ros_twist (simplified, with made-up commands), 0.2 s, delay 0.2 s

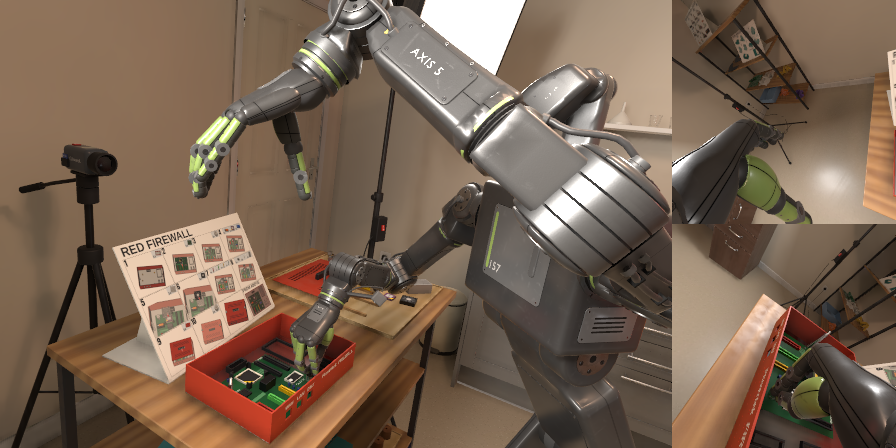R 419 -138 50, 0 0 -100, 79 61 0, 0, tips 13 43 124, 23 45 124, 6 52 124, -10 42 58, -22 41 52. L 578 121 478, 0 0 -100, -100 0 0, 96, tips 15 12 123, 21 -106 124, 4 -106 125, -13 -107 122, -28 -104 102. Base. Camera 610 605 568, -26 -93 -25, -97 24 11

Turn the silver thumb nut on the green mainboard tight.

right_twist: {linear: {x: 0.000, y: 0.006, z: 0.000}, angular: {x: -0.01, y: -0.02, z: -2.18}}
right_gripper: {position: 0.000}
right_thumb: {thumb_x: 0.000, thumb_y: 0.000, thumb_z: 0.000}
right_index: {index_x: 0.000, index_y: 0.000, index_z: 0.000}
right_middle: {middle_x: 0.000, middle_y: 0.000, middle_z: 0.000}
right_ring: {ring_x: 0.000, ring_y: 0.000, ring_z: 0.000}
right_little: {little_x: 0.000, little_y: 0.000, little_z: 0.000}
left_twist: {linear: {x: 0.000, y: 0.002, z: 0.000}, angular: {x: 0.00, y: 0.00, z: 0.00}}
left_gripper: {position: 0.096}
left_thumb: {thumb_x: 0.000, thumb_y: 0.000, thumb_z: 0.000}
left_index: {index_x: 0.000, index_y: 0.000, index_z: 0.000}
left_middle: {middle_x: 0.000, middle_y: 0.000, middle_z: 0.000}
left_ring: {ring_x: 0.000, ring_y: 0.000, ring_z: 0.000}
left_little: {little_x: 0.000, little_y: 0.000, little_z: 0.000}
cmd_vel: {linear: {x: 0.000, y: 0.000}, angular: {z: 0.00}}
